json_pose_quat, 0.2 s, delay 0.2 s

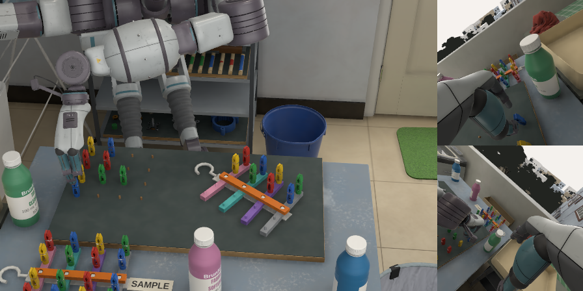R 550 -479 363, 0 0 -100, 100 0 0, 119, tips 21 -14 152, 30 130 154, 6 130 155. L 713 -315 101, 0 0 -100, -98 17 0, 17, tips 21 -32 153, 23 -84 155, 9 -55 93. Camera 2087 -288 1240, -76 19 -63, 25 97 -1
{"right": {"position": [0.550, -0.479, 0.363], "rotation": [0.001, 0.708, 0.707, 0.000], "gripper": 0.119, "thumb": [0.021, -0.014, 0.152], "index": [0.030, 0.130, 0.154], "middle": [0.006, 0.130, 0.155]}, "left": {"position": [0.713, -0.315, 0.101], "rotation": [0.002, -0.643, 0.766, 0.000], "gripper": 0.017, "thumb": [0.021, -0.032, 0.153], "index": [0.023, -0.084, 0.155], "middle": [0.009, -0.055, 0.093]}}

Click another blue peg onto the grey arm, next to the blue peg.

{"left": {"position": [0.713, -0.316, 0.084], "gripper": 0.011, "thumb": [0.021, -0.037, 0.153], "index": [0.023, -0.078, 0.155]}}
